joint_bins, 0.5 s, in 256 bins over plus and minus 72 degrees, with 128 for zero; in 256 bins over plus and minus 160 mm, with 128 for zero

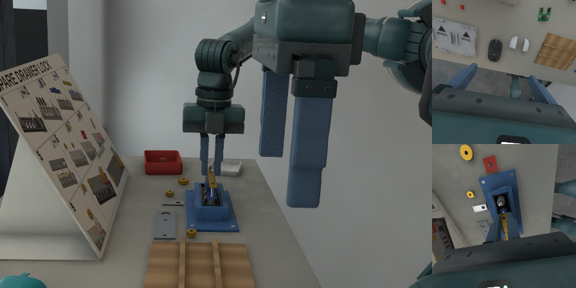R joints 99 45 -108 104 -86 77 -33, 456 -199 79, 0 0 -100, -100 -1 0, 13. L joints -31 128 35 99 121 -84 28, 438 342 253, 0 0 -100, 0 -100 0, 110. Torso joints 345. Base. Camera 521 709 360, -8 -97 -25, -100 7 5

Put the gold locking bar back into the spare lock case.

127 127 124 127 127 123 128 19 128 128 128 128 128 127 128 255 126 128 128 128
